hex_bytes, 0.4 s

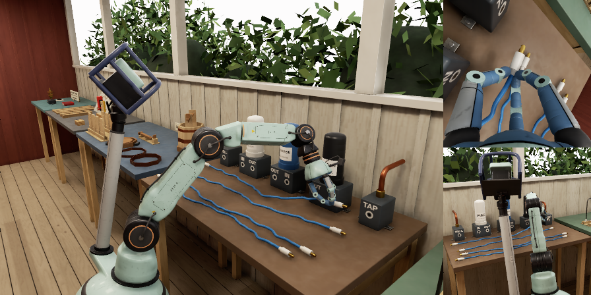R 369 518 1028, 33 84 -43, -71 -8 -70, 4, tips 0 -21 146, 4 1 146, -5 -1 146. Base. Camera 607, -1 29 96, 100 2 0

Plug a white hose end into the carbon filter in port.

77487C782AF0876344A1E80087D77579B7C17018657CD701800800800
